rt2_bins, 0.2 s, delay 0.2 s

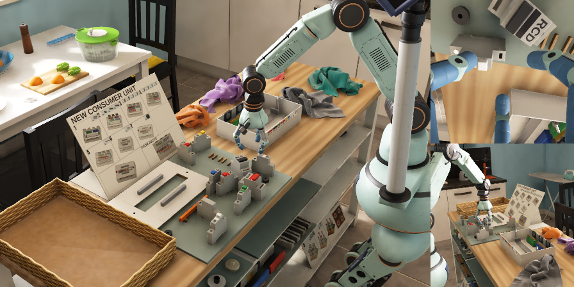R 402 226 121, 0 -6 -100, 94 -33 2, 60, tips 0 -38 147, 33 19 147, -32 19 147. Base. Camera -359 1491 1074, 50 -68 -54, -81 -59 0

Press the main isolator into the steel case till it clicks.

0 108 156 127 122 125 120 148 128 128 128 128 128 128 128 128 128 128 128 128
